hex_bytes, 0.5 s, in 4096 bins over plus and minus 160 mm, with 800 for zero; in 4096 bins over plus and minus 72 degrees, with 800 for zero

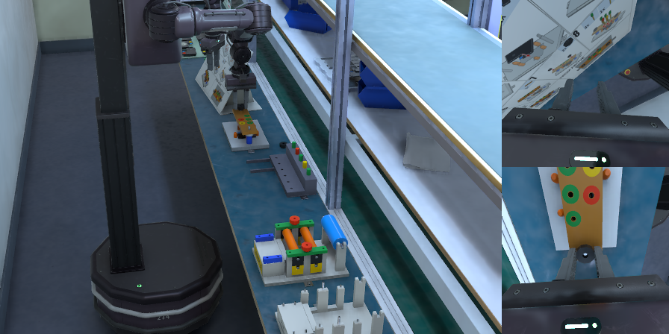R -40 1145 2587, 0 100 0, -98 0 -22, 28. L -152 1081 2837, 0 100 0, -48 0 -88, 37. Base. Camera 1238, 0 48 88, 100 0 0

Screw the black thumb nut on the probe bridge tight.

80C7F98037FF7FAE2DC8D800800800800800800A8C800800800
